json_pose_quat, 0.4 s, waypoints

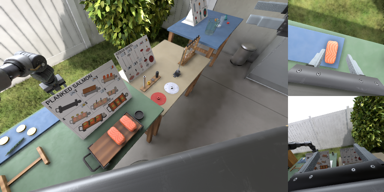R 447 -441 584, 76 64 -7, 64 -76 3, 110. L 696 414 124, 23 18 -96, 60 -80 0, 68. Base. Camera 120 -16 726, 56 -13 -82, -22 -98 0
{"right": {"position": [0.447, -0.441, 0.584], "rotation": [0.224, -0.684, -0.260, -0.644], "gripper": 0.110}, "left": {"position": [0.696, 0.414, 0.124], "rotation": [0.049, -0.938, -0.314, -0.141], "gripper": 0.068}, "base": [0.000, 0.000, 0.000]}

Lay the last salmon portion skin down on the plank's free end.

{"right": {"position": [0.448, -0.442, 0.583], "rotation": [0.224, -0.684, -0.259, -0.644]}, "left": {"position": [0.674, 0.416, 0.082], "rotation": [0.050, -0.932, -0.332, -0.140], "gripper": 0.069}}
